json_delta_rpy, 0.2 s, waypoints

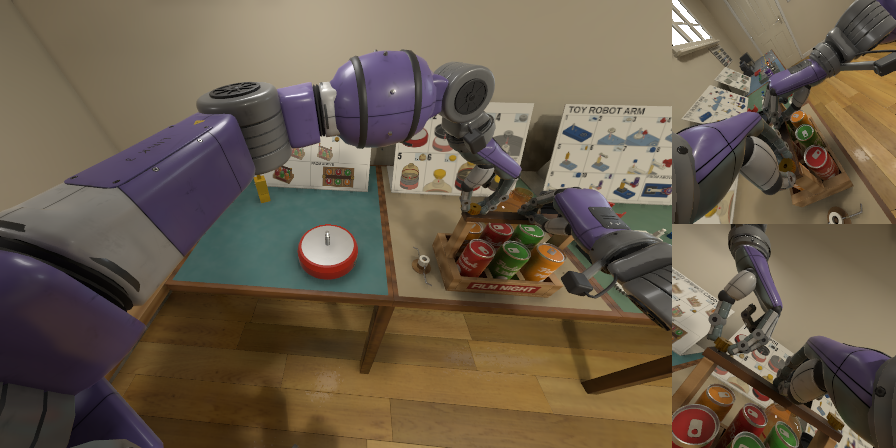R 644 -134 189, 63 28 -72, 66 30 69, 0, tips 16 51 121, 25 55 126, 6 54 126, -10 42 59. L 605 -34 202, -1 0 -100, -51 86 0, 17, tips 15 -29 124, 23 -61 126, 7 -62 126, -10 -43 56. Base. Head 29 44. Camera 172 40 481, 63 35 -69, 49 -87 0

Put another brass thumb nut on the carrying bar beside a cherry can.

{"right": {"position": {"x": 2.1, "y": 1.1, "z": -14.2}, "rotation": {"roll": -0.4, "pitch": 1.4, "yaw": -0.1}, "thumb": {"thumb_x": -0.2, "thumb_y": -2.3, "thumb_z": 1.1}, "index": {"index_x": -1.2, "index_y": -5.1, "index_z": -1.3}, "middle": {"middle_x": -0.2, "middle_y": -5.9, "middle_z": -2.0}, "ring": {"ring_x": 0.0, "ring_y": 0.0, "ring_z": 0.1}}, "left": {"position": {"x": 0.9, "y": -0.3, "z": -0.7}, "rotation": {"roll": -0.6, "pitch": 0.1, "yaw": -19.2}, "grip": 0.03, "thumb": {"thumb_x": 0.0, "thumb_y": -3.5, "thumb_z": -0.5}, "index": {"index_x": 0.0, "index_y": 1.5, "index_z": -0.5}, "middle": {"middle_x": 0.0, "middle_y": 1.4, "middle_z": -0.5}, "ring": {"ring_x": 0.0, "ring_y": 0.8, "ring_z": 0.5}}, "base": {"forward": 0.1, "left": -0.1, "turn_left": 0.0}}
